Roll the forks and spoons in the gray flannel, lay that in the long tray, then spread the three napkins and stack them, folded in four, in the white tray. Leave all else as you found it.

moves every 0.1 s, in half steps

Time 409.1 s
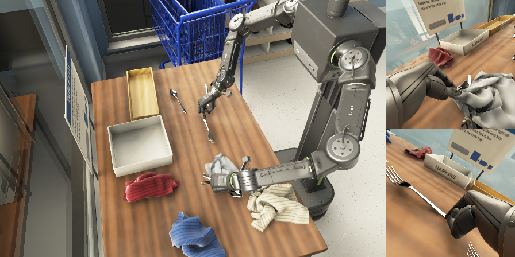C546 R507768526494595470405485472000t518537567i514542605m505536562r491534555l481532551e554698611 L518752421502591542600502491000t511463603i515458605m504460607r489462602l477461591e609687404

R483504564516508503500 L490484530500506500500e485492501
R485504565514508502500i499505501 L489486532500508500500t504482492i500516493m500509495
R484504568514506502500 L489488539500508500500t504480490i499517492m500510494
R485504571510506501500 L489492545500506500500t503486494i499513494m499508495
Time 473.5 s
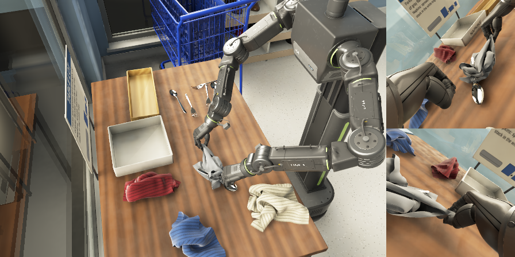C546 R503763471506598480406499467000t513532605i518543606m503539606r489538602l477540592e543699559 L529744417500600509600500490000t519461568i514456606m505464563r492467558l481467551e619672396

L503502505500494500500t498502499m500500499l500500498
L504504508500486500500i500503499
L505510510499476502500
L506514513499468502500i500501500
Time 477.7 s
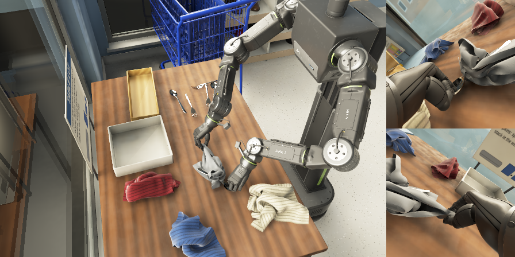C546 R503763472506598480406498467000t513532605i518543606m503539606r489538602l477540592e544699558 L531768425487599499564509576000t517463567i515462604m505464562r491466555l481467550e612696407

R489494522496500499500
R484492529492500498500 Li499497501
R481490534492500498500
R481488534492500498500 Li499496501
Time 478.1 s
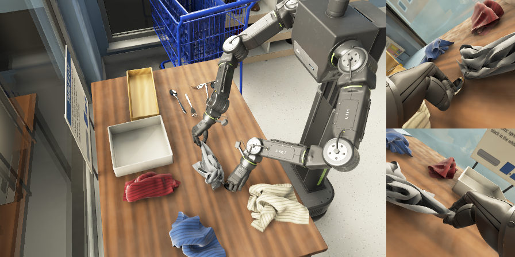C546 R501762475507597477406498467000t513532605i518543606m503539606r489538602l477540592e543699563 L531768425487599499564509576000t517463567i515462604m505464562r491466555l481467550e612696407

R477490537492500498500e488488538
R479490537492500498500 Le493500502
R479488537491500497500 Li499494502
R482488534492500498500 Li499493502
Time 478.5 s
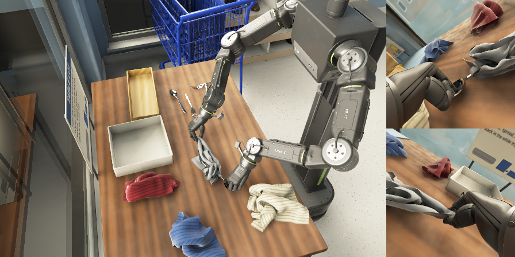C546 R498760481508596472406498467000t513532605i518543606m503539606r489538602l477540592e541698569 L531768425487599499564509576000t517464568i515462604m505464562r491466555l481467550e611695407

R481488534493500496500
R481490534492500498500
R482492530 Li499495502
R489494522494500498500
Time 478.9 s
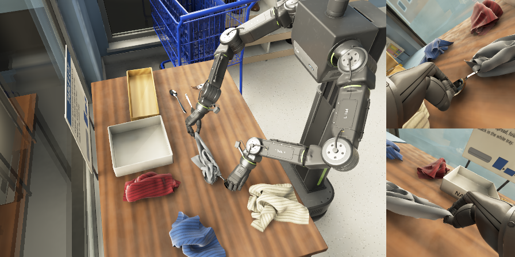C546 R495759486509594468406498467000t513533605i518543606m503539606r489538602l477540592e540697575 L531768425487599499564509576000t517463568i515462604m505464562r491466555l481467550e611695407

Li499494502
Li499493502
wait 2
Li499493502
Li499493502
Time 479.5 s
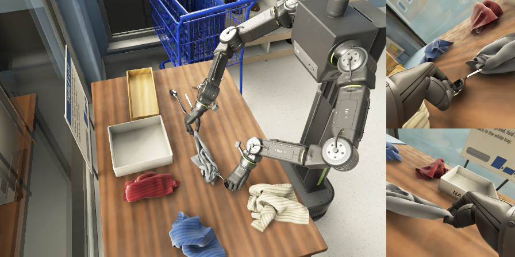C546 R494758487510594467406498467000t513533605i518543606m503539606r489538602l477540592e540696576 L531768425487599499564509576000t517463567i515460605m505464562r491466555l481467550e611695407

hold
R501500498
hold
Li499495501
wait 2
R500498506
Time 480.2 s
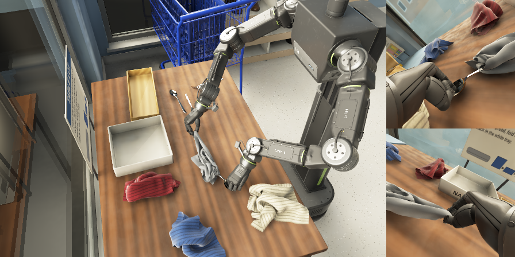C546 R494758487510594467406498467000t513533605i518543606m503539606r489538602l477540592e540696576 L531768425487599499564509576000t517463567i514459605m505464562r491466555l481467550e611695407

R498494512
R495492522
R493488529
R491488535
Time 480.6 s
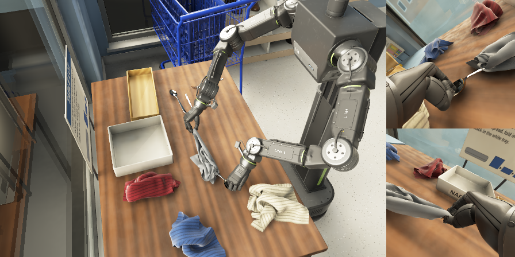C546 R493757491510594467406498467000t513533605i518543606m503539606r489538602l477540592e540696579 L531768425487599499564509576000t517463567i514459605m505464562r491466555l481467550e611695407

R489486539
R492486537
R489484539
R489484539
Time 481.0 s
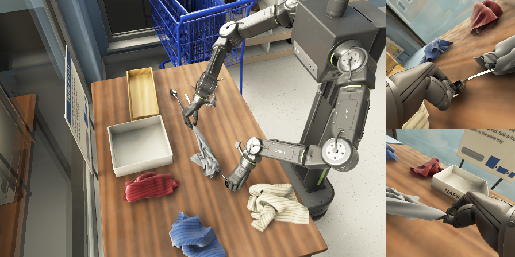C546 R492755497510594467406498467000t513533605i518543606m503539606r489538602l477540592e540694584 L531768426487599499564509576000t517463567i515460604m505464562r491466555l481467550e611695407

R489484541
R489486541e498480533
R489486541 Li498493501
R488488536
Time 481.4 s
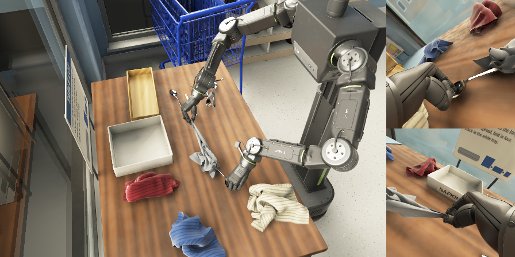C546 R490753502510594467406498467000t514534605i518544606m503539606r489538602l477540592e540692590 L531768426487599500564509576000t517463568i515462604m505464562r491466555l481467550e611695407

R493490529 Li498491502
R493492521 Li498490502
hold
Li498489502
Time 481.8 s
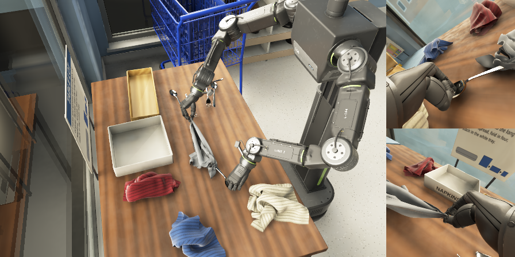C546 R490752505510594467406498467000t514534605i518544606m503538606r489538602l477540592e540691592 L531768426487599500564509576000t517463568i515461604m505464562r491466555l481467550e611695407

Li497489502
Li497488502
hold
Li497487502
Li497487502
Li497486503
hold
Li497485503
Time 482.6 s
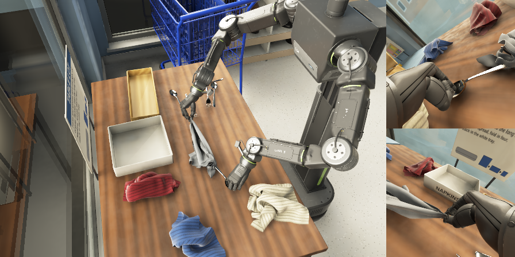C546 R489752505510594467406498467000t514534605i518544606m503538606r489538602l477540592e540690592 L531768426487599500564509576000t517463567i514460605m505464562r491466555l481467550e611695407

Li497486502
hold
hold
hold
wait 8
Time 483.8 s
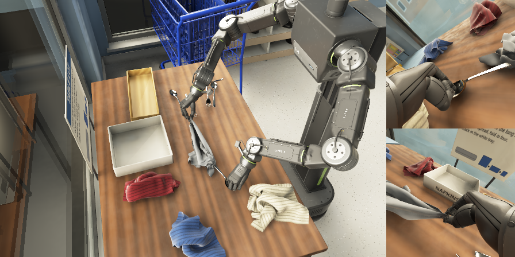C546 R489752506510594467406498467000t514534605i518544606m503538606r489538602l477540592e540690592 L531768426487599500564509576000t517463567i514460605m505464562r491466555l481467550e611695407

hold
hold
hold
R503500499
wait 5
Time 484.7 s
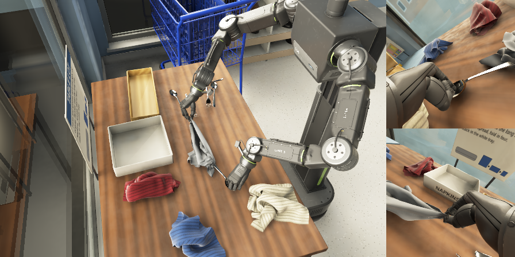C546 R489752506510594467406498467000t514534605i518544606m503538606r489538602l477540592e540690592 L531768426487599500564509576000t517463567i514460605m505464562r491466555l481467550e611695407

hold
hold
hold
R499496502
R498494508
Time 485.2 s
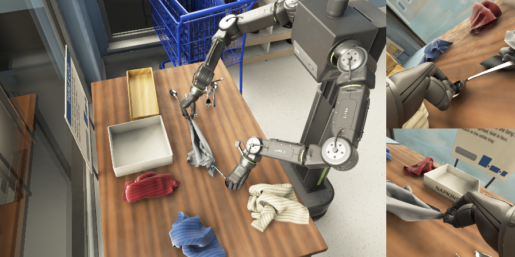C546 R489752506510594467406498467000t514534605i518544606m503538606r489538602l477540592e540690592 L531768426487599500564509576000t517463567i514460605m505464562r491466555l481467550e611695407

R495492515
R493490521
R492488525
R489486526
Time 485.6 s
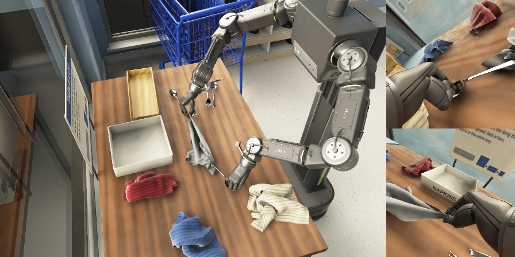C546 R488750509510594467406498467000t514534605i518544606m503538606r489538602l477540592e540689595 L531768426487599500564509576000t517463567i514460605m505464562r491466555l481467550e611695407

R488484530
R488484530
R489486532
R490486530
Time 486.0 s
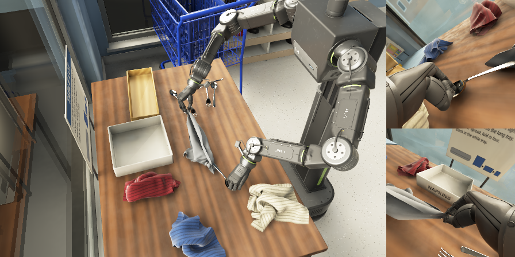C546 R486748514510594467406498467000t514534605i518544606m503538606r489538602l477540592e541687599 L531768426487599500564509576000t517463567i514460605m505464562r491466555l481467550e611695407

R491486528 Li497486502
R489486528
R491486528
R491486528
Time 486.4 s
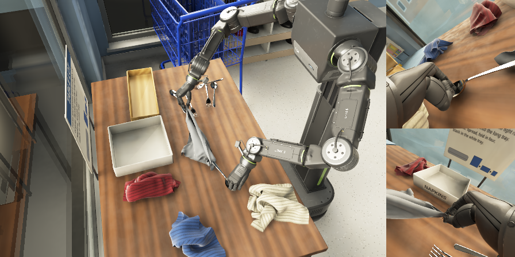C546 R484746519510594467406498467000t514534605i518544606m503538606r489538602l477540592e541685602 L531768426487599500564508576000t517463567i514460605m505464562r491466555l481467550e611695407

R491488527
R494490517e497482509
R494494511e496486505
Re497490501
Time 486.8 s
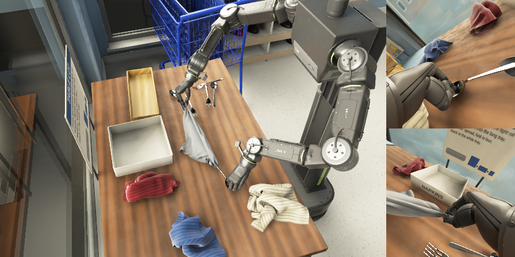C546 R484745521510594467406498467000t514534605i518544606m503538606r489538602l477540592e541683604 L531768426487599500565509576000t517463567i514459605m505464562r491466555l481467550e611695407

hold
hold
hold
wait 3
R501498504 L504510493
